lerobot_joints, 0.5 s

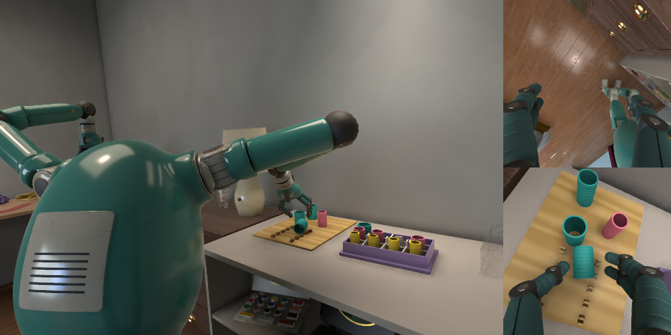R joints 121 111 -114 137 54 -65 162, 437 -422 85, 46 -26 -85, -21 -96 18, 52, tips 0 -35 146, 12 34 147, -12 34 147. L joints 31 125 12 107 -52 97 -60, 376 379 300, 0 0 -100, 0 -100 0, 126, tips 0 75 145, 12 -74 147, -12 -74 147. Torso joints 409. Base. Camera -668 -456 404, 98 18 -12, 17 -98 -7
{"right_j1.pos": 121.1, "right_j2.pos": 111.3, "right_j3.pos": -113.8, "right_j4.pos": 137.2, "right_j5.pos": 54.2, "right_j6.pos": -65.2, "right_j7.pos": 161.7, "right_grip.pos": 41, "right_thumb_x.pos": 0.0, "right_thumb_y.pos": -34.8, "right_thumb_z.pos": 145.7, "right_index_x.pos": 11.5, "right_index_y.pos": 33.9, "right_index_z.pos": 147.0, "right_middle_x.pos": -11.5, "right_middle_y.pos": 33.8, "right_middle_z.pos": 147.2, "left_j1.pos": 31.4, "left_j2.pos": 124.5, "left_j3.pos": 12.2, "left_j4.pos": 106.8, "left_j5.pos": -52.5, "left_j6.pos": 97.0, "left_j7.pos": -60.1, "left_grip.pos": 100, "left_thumb_x.pos": 0.0, "left_thumb_y.pos": 75.1, "left_thumb_z.pos": 145.4, "left_index_x.pos": 11.5, "left_index_y.pos": -74.1, "left_index_z.pos": 146.5, "left_middle_x.pos": -11.5, "left_middle_y.pos": -74.1, "left_middle_z.pos": 146.5, "t1.pos": 408.8, "forward.pos": 0.0, "left.pos": 0.0, "turn_left.pos": 0.0}

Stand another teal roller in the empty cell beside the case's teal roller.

{"right_j1.pos": 119.6, "right_j2.pos": 110.8, "right_j3.pos": -114.4, "right_j4.pos": 137.1, "right_j5.pos": 52.5, "right_j6.pos": -63.9, "right_j7.pos": 162.8, "right_grip.pos": 41, "right_thumb_x.pos": 0.0, "right_thumb_y.pos": -35.3, "right_thumb_z.pos": 145.5, "right_index_x.pos": 11.5, "right_index_y.pos": 34.0, "right_index_z.pos": 146.9, "right_middle_x.pos": -11.5, "right_middle_y.pos": 33.9, "right_middle_z.pos": 147.2, "left_j1.pos": 31.4, "left_j2.pos": 124.5, "left_j3.pos": 12.3, "left_j4.pos": 106.8, "left_j5.pos": -52.5, "left_j6.pos": 97.0, "left_j7.pos": -60.2, "left_grip.pos": 100, "left_thumb_x.pos": 0.0, "left_thumb_y.pos": 75.1, "left_thumb_z.pos": 145.4, "left_index_x.pos": 11.5, "left_index_y.pos": -74.1, "left_index_z.pos": 146.5, "left_middle_x.pos": -11.5, "left_middle_y.pos": -74.1, "left_middle_z.pos": 146.5, "t1.pos": 408.8, "forward.pos": -0.1, "left.pos": 0.0, "turn_left.pos": 0.0}
